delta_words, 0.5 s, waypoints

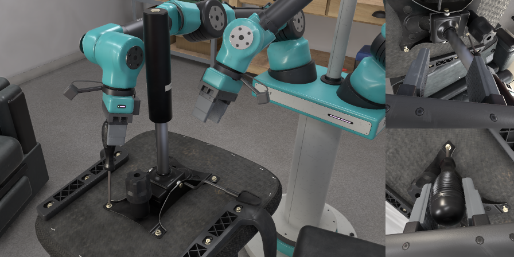R -179 484 744, -15 96 -22, -34 16 93, 33. L 33 450 782, -42 87 -26, -54 -47 -70, 49. Camera 1450, 0 53 85, 100 0 0

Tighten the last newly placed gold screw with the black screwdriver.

R left 2 up 2 near 2 tipaway 8 ccw 57 tipleft 13 close 33 L right 0
